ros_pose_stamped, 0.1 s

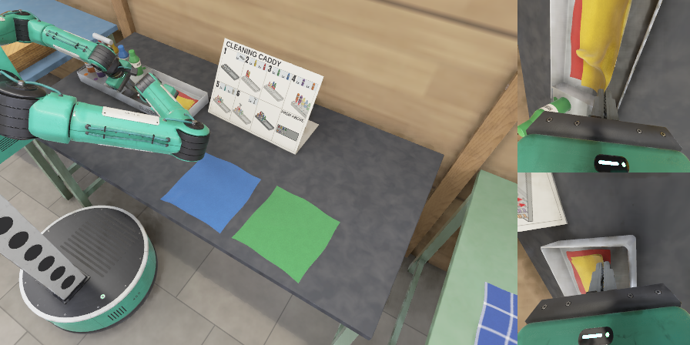R 569 -211 39, 44 0 -90, -90 0 -44, 2. L 551 -13 82, 39 1 -92, -92 -6 -39, 2. Base. Camera -157 -1048 1008, 52 32 -79, 52 -85 0
right_pose: {position: {x: 0.5693, y: -0.2113, z: 0.0392}, orientation: {x: -0.689, y: 0.688, z: -0.160, w: 0.163}}
right_gripper: {position: 0.0024}
left_pose: {position: {x: 0.5508, y: -0.0125, z: 0.0817}, orientation: {x: -0.714, y: 0.672, z: -0.141, w: 0.140}}
left_gripper: {position: 0.0019}
base: {forward: 0.0000, left: 0.0000, turn_left: 0.000}

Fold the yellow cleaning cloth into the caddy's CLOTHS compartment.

right_pose: {position: {x: 0.5695, y: -0.2114, z: 0.0390}, orientation: {x: -0.689, y: 0.688, z: -0.160, w: 0.162}}
right_gripper: {position: 0.0000}
left_pose: {position: {x: 0.5567, y: -0.0134, z: 0.0868}, orientation: {x: -0.748, y: 0.643, z: -0.116, w: 0.115}}
left_gripper: {position: 0.0009}
base: {forward: 0.0000, left: 0.0001, turn_left: 0.000}
